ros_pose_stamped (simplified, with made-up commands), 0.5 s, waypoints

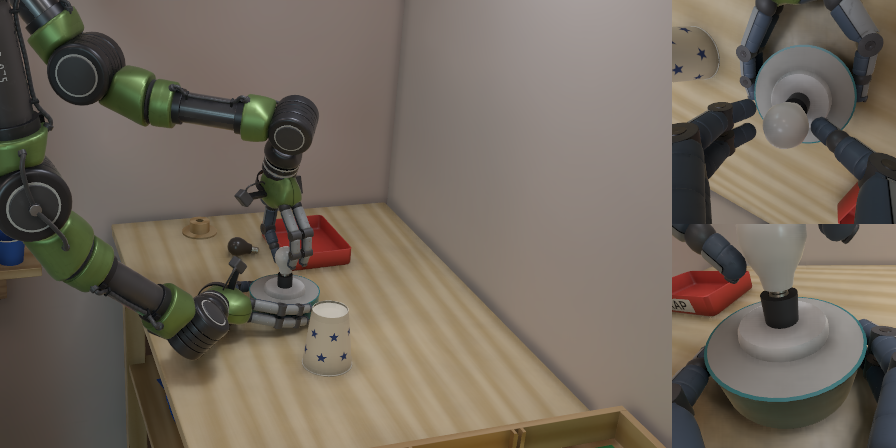R 545 -87 25, 94 27 -22, 28 -96 0, 112, tips 0 -64 145, 12 66 147, -12 65 147. L 559 -85 104, 4 -29 -96, -14 95 -29, 47, tips 0 32 145, 12 -32 147, -12 -32 147. Base. Camera -68 -1469 835, 42 81 -40, 90 -44 6
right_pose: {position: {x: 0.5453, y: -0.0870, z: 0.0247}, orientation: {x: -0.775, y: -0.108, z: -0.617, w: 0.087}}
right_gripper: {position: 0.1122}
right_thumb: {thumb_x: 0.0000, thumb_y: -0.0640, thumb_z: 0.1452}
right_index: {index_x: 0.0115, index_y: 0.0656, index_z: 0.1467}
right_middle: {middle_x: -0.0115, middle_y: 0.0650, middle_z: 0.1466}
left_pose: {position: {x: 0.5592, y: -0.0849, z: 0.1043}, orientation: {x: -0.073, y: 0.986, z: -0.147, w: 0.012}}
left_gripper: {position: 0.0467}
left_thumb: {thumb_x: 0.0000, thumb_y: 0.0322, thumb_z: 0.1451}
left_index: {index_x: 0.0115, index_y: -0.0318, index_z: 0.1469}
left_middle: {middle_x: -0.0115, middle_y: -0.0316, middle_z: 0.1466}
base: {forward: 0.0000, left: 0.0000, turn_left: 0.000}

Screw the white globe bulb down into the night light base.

right_pose: {position: {x: 0.5452, y: -0.0872, z: 0.0238}, orientation: {x: -0.776, y: -0.107, z: -0.616, w: 0.088}}
right_gripper: {position: 0.0974}
right_thumb: {thumb_x: 0.0000, thumb_y: -0.0268, thumb_z: 0.1455}
right_index: {index_x: 0.0115, index_y: 0.0365, index_z: 0.1488}
right_middle: {middle_x: -0.0115, middle_y: 0.0376, middle_z: 0.1488}
left_pose: {position: {x: 0.5599, y: -0.0856, z: 0.1057}, orientation: {x: -0.636, y: 0.757, z: -0.111, w: 0.099}}
left_gripper: {position: 0.0466}
left_thumb: {thumb_x: 0.0000, thumb_y: 0.0320, thumb_z: 0.1450}
left_index: {index_x: 0.0115, index_y: -0.0323, index_z: 0.1468}
base: {forward: -0.0001, left: 0.0000, turn_left: 0.000}
